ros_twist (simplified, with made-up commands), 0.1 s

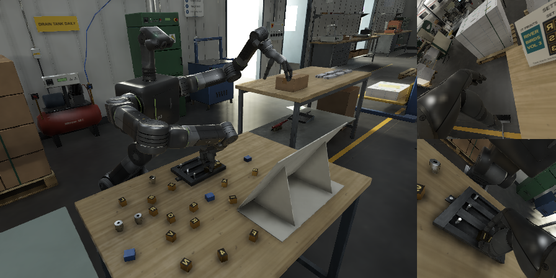R 365 -84 33, -1 0 -100, -93 37 1, 11, tips 15 28 124, 15 64 125, 6 45 63, -10 42 56, -22 41 51. L 540 339 356, 0 0 -100, -100 1 0, 96, tips 15 12 123, 21 -106 124, 4 -106 125, -13 -107 122, -28 -104 102. Base. Camera 823 -905 612, -43 79 -42, 88 46 -4

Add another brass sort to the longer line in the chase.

right_twist: {linear: {x: 0.002, y: -0.002, z: 0.003}, angular: {x: 0.00, y: 0.00, z: 0.00}}
right_gripper: {position: 0.000}
right_thumb: {thumb_x: -0.006, thumb_y: -0.056, thumb_z: 0.016}
right_index: {index_x: -0.011, index_y: 0.055, index_z: 0.019}
right_middle: {middle_x: 0.000, middle_y: 0.000, middle_z: 0.000}
right_ring: {ring_x: 0.000, ring_y: 0.000, ring_z: 0.000}
right_little: {little_x: 0.000, little_y: 0.000, little_z: 0.000}
left_twist: {linear: {x: 0.000, y: 0.000, z: 0.000}, angular: {x: 0.00, y: 0.00, z: 0.00}}
left_gripper: {position: 0.096}
left_thumb: {thumb_x: 0.000, thumb_y: 0.000, thumb_z: 0.000}
left_index: {index_x: 0.000, index_y: 0.000, index_z: 0.000}
left_middle: {middle_x: 0.000, middle_y: 0.000, middle_z: 0.000}
left_ring: {ring_x: 0.000, ring_y: 0.000, ring_z: 0.000}
left_little: {little_x: 0.000, little_y: 0.000, little_z: 0.000}
cmd_vel: {linear: {x: 0.000, y: 0.000}, angular: {z: 0.00}}
